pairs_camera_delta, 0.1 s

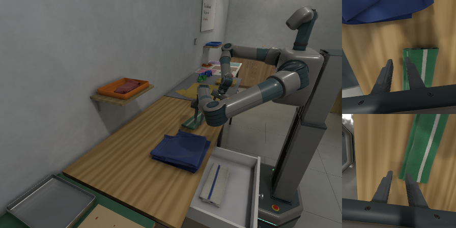R 341 -33 1434, -28 81 52, -83 -48 29, 33. L 196 60 1267, -4 82 57, -88 -30 37, 30. Base. Camera 1479, -1 -88 -48

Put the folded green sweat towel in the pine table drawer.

R: position x=-4 y=-1 z=+2 rotation rx=+0.0 ry=-8.1 rz=-6.1 | L: position x=-4 y=-2 z=+3 rotation rx=-3.3 ry=-5.1 rz=-9.5 grip=+5 | base forward=+0 left=+0 turn_left=+0.0
